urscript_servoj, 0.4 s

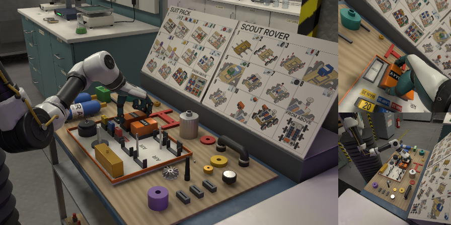R joints 0 18 103 -9 -76 45, 431 -386 33, 0 -1 -100, 76 -65 1, 69, tips 15 4 124, 23 88 126, 6 88 125, -10 43 56, -22 42 51. Torso joints 445. Base. Camera -560 -800 535, 87 26 -42, 28 -96 0
servoj([0.0068, 0.3055, 1.7977, -0.1521, -1.3218, 0.7820])
rq_move(72)
set_thumb([0.015, 0.004, 0.124])
set_index([0.023, 0.088, 0.126])
set_middle([0.006, 0.088, 0.125])
set_ring([-0.010, 0.043, 0.056])
set_little([-0.022, 0.042, 0.051])
set_torso([0.445])
set_base([0.000, 0.000, 0.0000])

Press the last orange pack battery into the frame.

servoj([0.0030, 0.3028, 1.8223, -0.1589, -1.3432, 0.7770])
rq_move(112)
set_thumb([0.016, 0.037, 0.121])
set_index([0.022, 0.072, 0.125])
set_middle([0.006, 0.072, 0.123])
set_ring([-0.011, 0.043, 0.056])
set_base([0.000, 0.000, 0.0003])
